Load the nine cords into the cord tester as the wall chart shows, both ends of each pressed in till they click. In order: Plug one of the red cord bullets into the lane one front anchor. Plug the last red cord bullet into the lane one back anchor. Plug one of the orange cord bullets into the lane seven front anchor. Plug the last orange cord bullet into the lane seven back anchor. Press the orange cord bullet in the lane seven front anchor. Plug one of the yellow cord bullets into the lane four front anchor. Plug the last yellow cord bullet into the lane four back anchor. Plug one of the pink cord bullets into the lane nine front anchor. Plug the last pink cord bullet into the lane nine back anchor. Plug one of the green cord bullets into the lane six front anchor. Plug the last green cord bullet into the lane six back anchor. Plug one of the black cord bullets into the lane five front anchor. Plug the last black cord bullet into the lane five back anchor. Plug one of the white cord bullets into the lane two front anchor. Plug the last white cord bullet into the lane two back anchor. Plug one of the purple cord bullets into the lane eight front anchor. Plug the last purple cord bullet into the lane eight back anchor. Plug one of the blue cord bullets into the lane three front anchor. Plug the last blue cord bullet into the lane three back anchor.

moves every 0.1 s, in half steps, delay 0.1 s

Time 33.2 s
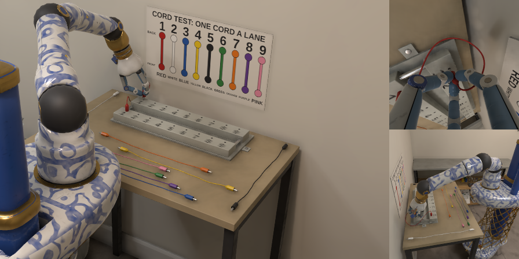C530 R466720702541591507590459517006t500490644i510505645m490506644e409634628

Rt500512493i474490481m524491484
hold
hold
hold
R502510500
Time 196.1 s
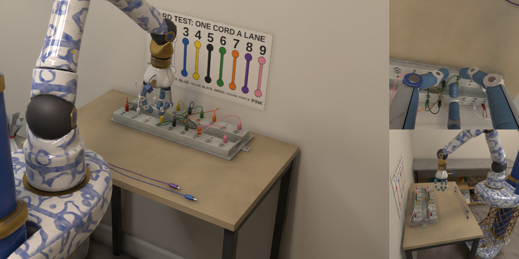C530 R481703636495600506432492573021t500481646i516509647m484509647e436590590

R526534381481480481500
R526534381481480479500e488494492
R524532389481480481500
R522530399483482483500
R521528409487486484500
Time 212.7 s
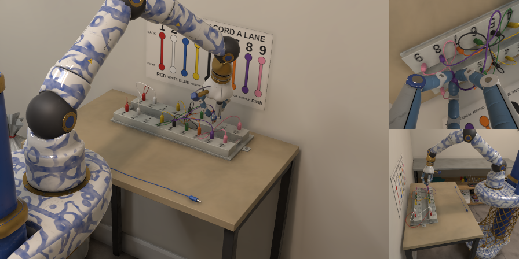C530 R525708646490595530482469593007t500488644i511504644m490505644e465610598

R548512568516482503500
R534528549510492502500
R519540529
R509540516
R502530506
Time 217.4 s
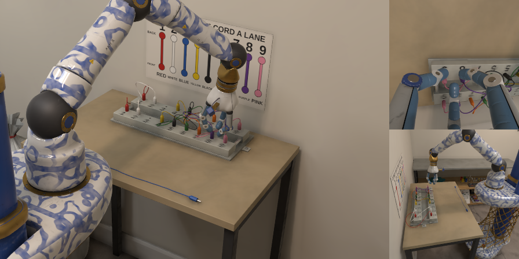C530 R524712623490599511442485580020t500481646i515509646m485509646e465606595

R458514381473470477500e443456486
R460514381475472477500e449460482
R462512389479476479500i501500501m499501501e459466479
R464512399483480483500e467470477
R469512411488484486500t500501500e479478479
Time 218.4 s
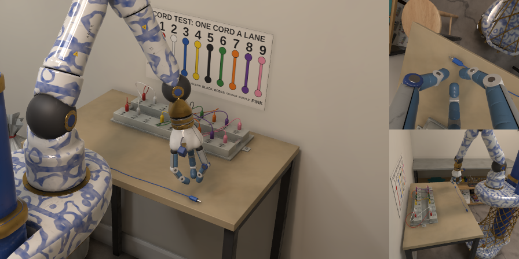C530 R507720573521597486419525554020t500482646i516509647m484509647e451590584

R500516498e512508504
Re504502502
hold
hold
R500516500
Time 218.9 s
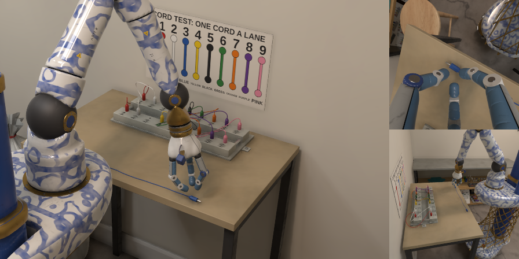C530 R507724572521597486419526553020t500482646i516509647m484509647e454592585

R500532498498498500500
R500532498
R500524500
R498518500
R500512500
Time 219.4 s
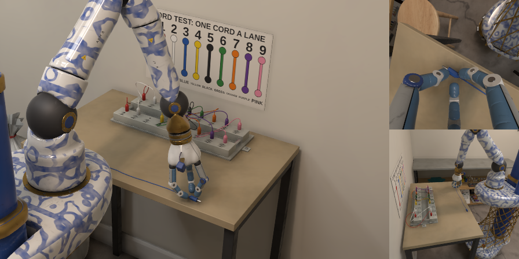C530 R507730571521597485419526552020t500482646i516509647m484509647e459596587

R502506498
R506504496500500498500
R506506496492500488500t500499501
R502508496483500477500t500501501i497499500m503498500
R500510500481500469500t500498501i495498500m504498500
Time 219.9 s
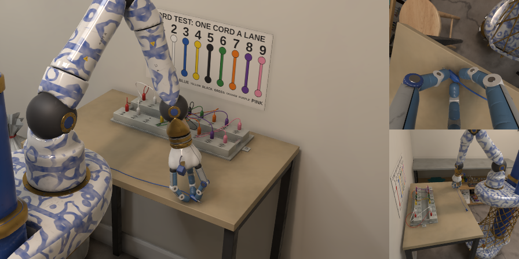C530 R508732571525595483420530552019t500483646i516509647m484509647e460598589

R504512498481500469500i496498500m504498500
R508508496487500480500t500502499i499500499m501500499
R508506496494500492500t500506498i498501499m502501499
hold
R502502498
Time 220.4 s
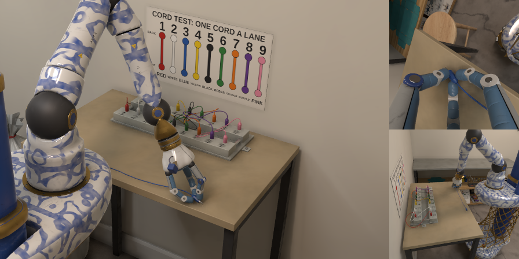C530 R509732570543586472428551547012t500483646i512505645m488505645e447607605

R502496498i498500500m503500500
R502486498
R502476500t500502499m503499499
R500468500i497498498m504498498
R500462500i496498498
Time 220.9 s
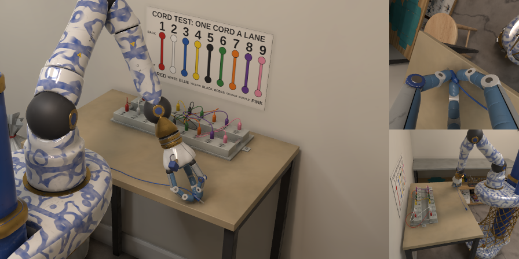C530 R510729570543586471428551546011t500486645i512506646m488507646e445606605

R500460500
R498474500i497499499
hold
hold
R502500500i496499498
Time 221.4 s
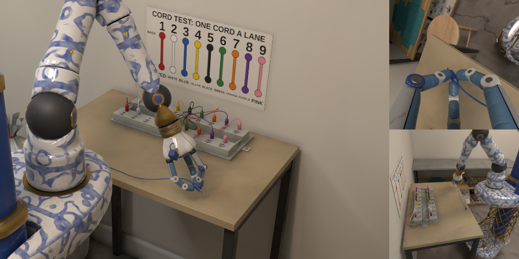C530 R509722570543586471428551546011t500486645i512506645m488506645e439601603

Rm504499498
Ri496500498
hold
hold
R502500498
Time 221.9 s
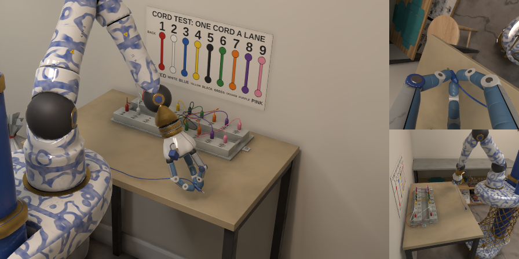C530 R510722570543586471428552546011t500486645i512506645m488506645e439602603

hold
hold
hold
hold
R492488512t500502499i494498497m506498497
R485478525502502502500t500508496i486494492m514493492
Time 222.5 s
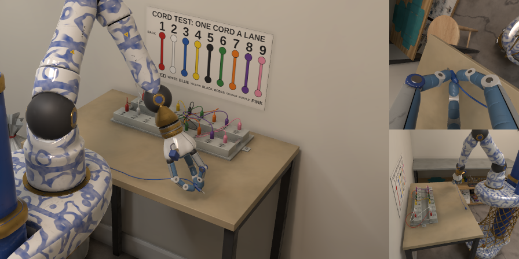C530 R510722569543586471428552546011t500486645i512506645m488506645e439602603

R472482547506504508500t500515492i478489485m522489485
R462490569508508514500t500516491i477489484m524488483
R453494594513512518500t500514492e446508510
R452494610517516521500e460506507
R454490618521520527500m523490484e486498496
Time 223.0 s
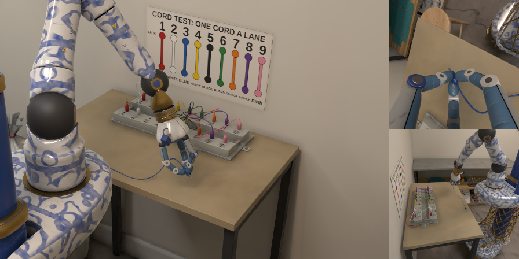C530 R501718585534591475427542554007t500489644i510505644m489505644e425601604

R458486620525522529500e508490490
R460484619529522531500t500513493e522488489
R462482621533522531500e530488491
R466480621535522529500e532490491
R466480619535522527500
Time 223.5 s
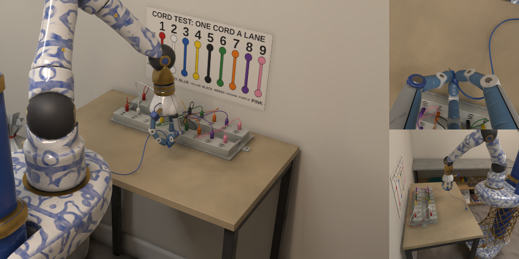C530 R489715617507600493433510574007t500489644i510505644m489505644e425600603

R466480619535522525500
R466480619535522523500
R468482611531520521500i477490485m524490484e516506503
R470484603529516517500e510510508
R473490593524512511500
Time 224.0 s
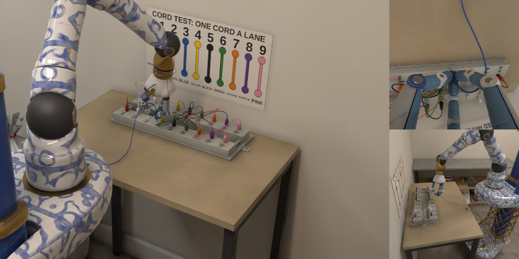C530 R479710650487597522450475583007t500489644i510505644m489505644e431600603

R479500579520510509500
R484522555514508508500t500516491i478488484m522488484
R491538530510506504500
R496538514508504502500
R500530504
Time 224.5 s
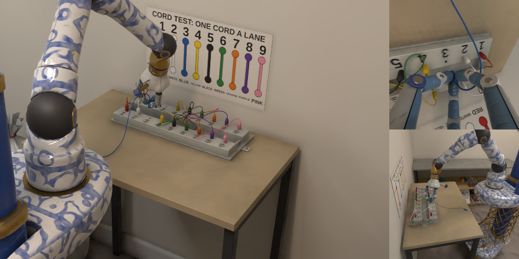C530 R473713668483591537460459582007t500489644i510505644m489505644e433605607

R502516498
R500506498
R500500500
hold
hold
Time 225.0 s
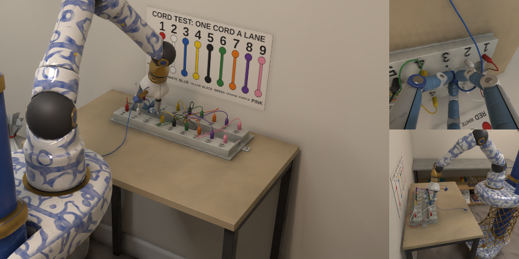C530 R473717668483590539461457581007t500489644i510505644m489505644e435607608

R502504500500502498500
R504510500500502496500
R502510500
R500508500
R500510498
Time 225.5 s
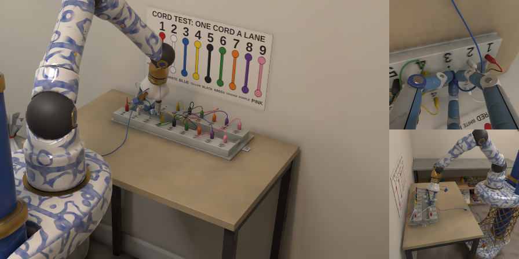C530 R474719669485591539461458582007t500489644i510505644m489505644e435607608

R500512498
R500508500
hold
hold
R500510500
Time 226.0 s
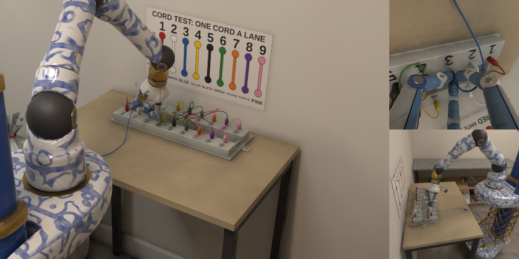C530 R474721668485591539461458582007t500489644i510505644m489505644e435608609

R500518500e496514510
R500522500e496516512
R500522500e502514510
R500522502e504510508
R500514502
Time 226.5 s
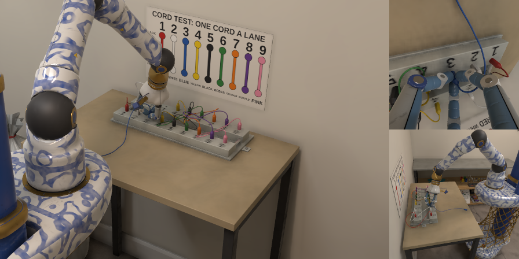C530 R474723668485591539461458582006t500490644i510506644m489506644e435610610

hold
hold
R500506500t500507496i488493493m512493493
R502500500t500499500i499500500m501500500
R502498500500500500500i501500500m499500500
Rt500499500i501501500m499501500
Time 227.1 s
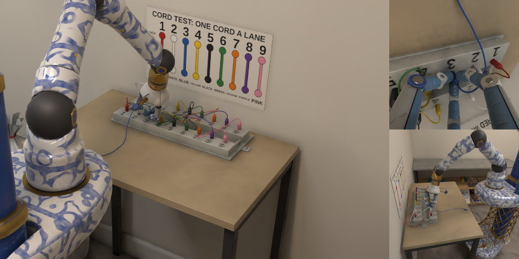C530 R474723668484591539461458582008t500489644i511506644m489506645e435610610

Rt500499500i501501500m499501500
Rt500498500i501501500m498501500
Rt500492501i506504500m494503500
Rt500491502i508505501m494504501
Rt500492502i506504501m495503501
R500498500t500494502
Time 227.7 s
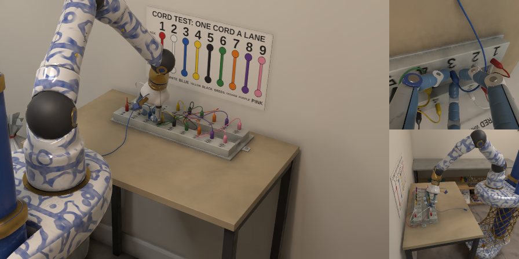C530 R474723668485591539461458582022t500482645i517510645m483509645e435610610

R500486500t500494502i501500501m498501501
R500468498500502500500t500499502i500500501m501500501
R494448494498508500500t500504501i497498501m503499501
R485440484492516498500t500505500
R469452465486532496500t500502499i499499499m502499499
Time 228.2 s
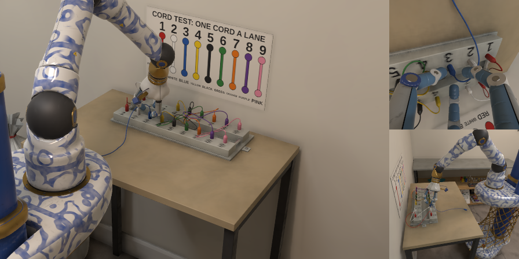C530 R474717668486591539463458583027t500479647i520511647m482511647e433605607

R454470446480546495500t500502499i498499499m502498499e413464465
R446490438476554497500t500501500i498499500m501499500e401482473
R446504438472560499500t500500501
R450512440470562503500
R454512442470562505500
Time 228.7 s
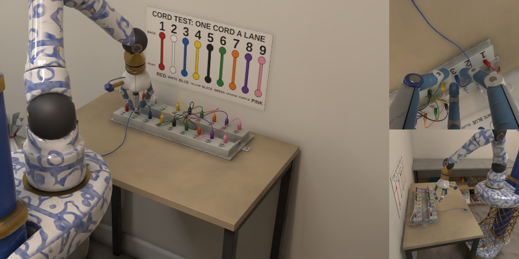C530 R463710654502597525500475597021t500482647i516509646m484509647e412598599

R454512444470564507500e426534507
R456512445472564511500t500500499e440534508
R456514443475562515500e460528509
R456514442477562517500
R456514442479560519500
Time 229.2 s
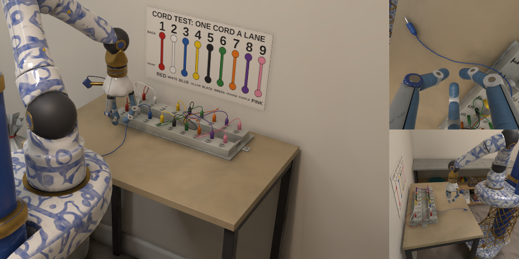C530 R451713638500600499556501583020t500482646i516509647m484509647e396604599

R456514442483556519500
R458514441487548518500e498500498
R460516445489540516500e500500498
R466524457492530514500e502504504
R477528469496520510500
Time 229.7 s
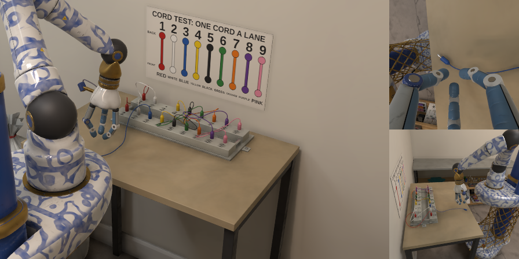C530 R439717622482598489586521547020t500482646i516509647m484509647e394605599

R487528482498510504500
R496524492
R500514498
hold
R500500500
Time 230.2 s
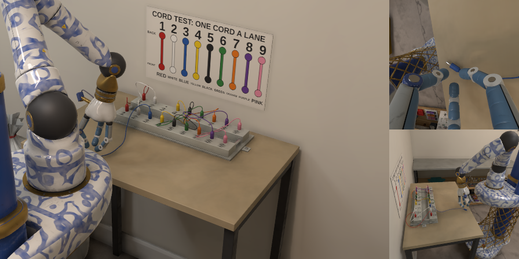C530 R435723617477597489589526538020t500482646i516509647m484509647e395607601

hold
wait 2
R500518500500502502500
R500534500
R500534500
R500524500
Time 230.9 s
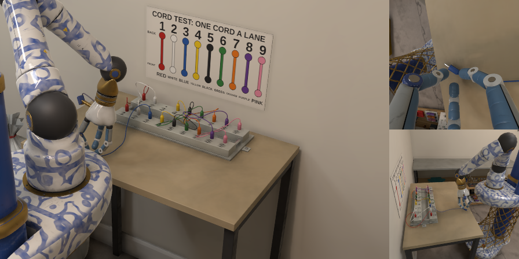C530 R435727617476596489589527537020t500482646i516509647m484509647e396609604

R500518500
R500512500
R496506498
R494502496500500502500
R494504498494500512500t500500501e515516518
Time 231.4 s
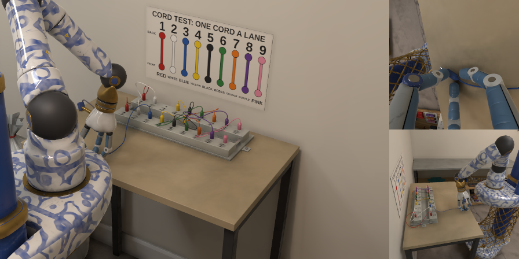C530 R435731617476596489589526537020t500482646i516509647m484509647e396612606

R496508498489500526500t500501501i498499500m503499500
R496508498485500535500t500498501i496497500m505497500
R496508498487500532500
R494508498491500520500t500501499i500501500m500501500
R494506496496500508500t500506498i497500498m503500498
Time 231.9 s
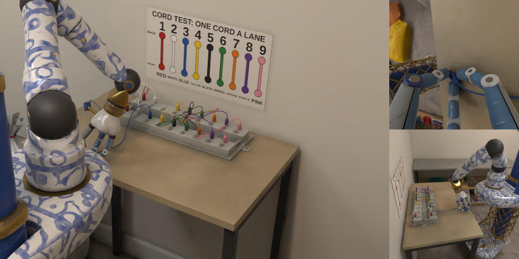C530 R433732617456588481581548534014t500481647i513506646m488505646e407618614

hold
R496502498
R498494498
R498486498
R500476500t500502499i496498498m503498498
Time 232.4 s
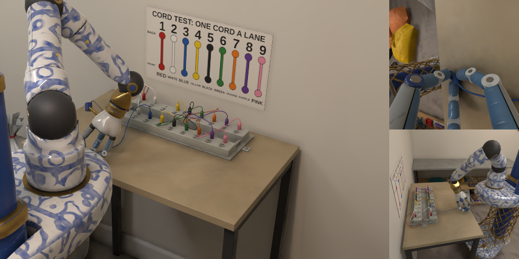C530 R432732616453586480579551533012t500485646i513506645m489506645e408618614

R500468500m504498498
R500460500t500501500e491476482
R500458500m504499499e491478482
R500474500
Ri495499499m504500499
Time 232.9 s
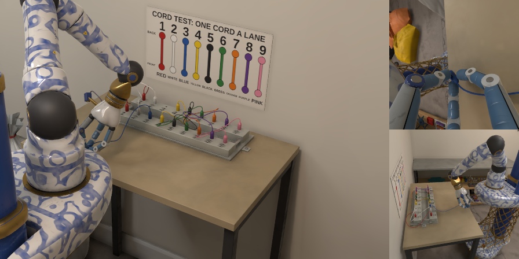C530 R432723616453586480579551533011t500485646i513506645m489506645e406612610

hold
hold
Ri495499498m504499498
R502494504t500504498i491496495m509497496
R508482512500502498500t500511494i482492488m517492489
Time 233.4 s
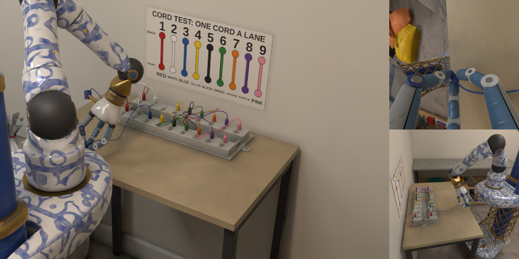C530 R432722616453586480579551533011t500485646i512506646m489506645e406612610

R521474527502504494500t500516491i477488483m523489484
R536476551506506488500i476489483m523489483
R551480572509508480500e494502500
R563482588513514470500m523490483e484510503
R567484596515518459500e474514503
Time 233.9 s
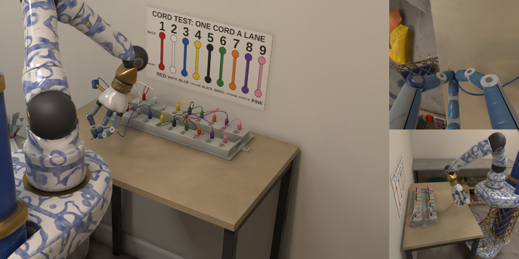C530 R440717627460590485585543531007t500488644i511505644m490505644e407610609

R570484600516520453500e466518503
R570484602516520451500e462530507
R568484602514520449500e460544513
R568486602512520448500e461560519
R570486604512520450500i476490484m524491484e471572525
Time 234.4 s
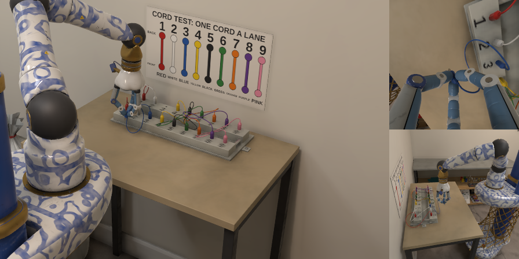C530 R460713654498600500598502518007t500488644i511505644m490505644e399618611

R570486602510518454500e489580530
R567488596507516458500e509580534
R561492590505512466500e529576535
R555498580505508478500
R546510562504504486500i475491484m524491484
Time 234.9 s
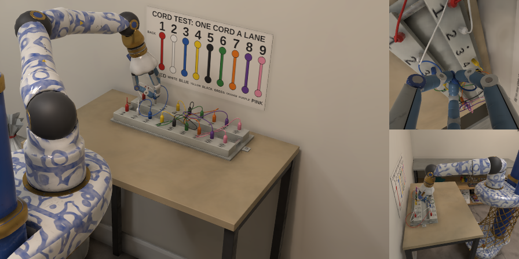C530 R478709680537593503593463502007t500488644i511505644m490505644e400638620

R531530541
R517542523
R506538510
R502526502t500512493i475491483m525492483
R500512500
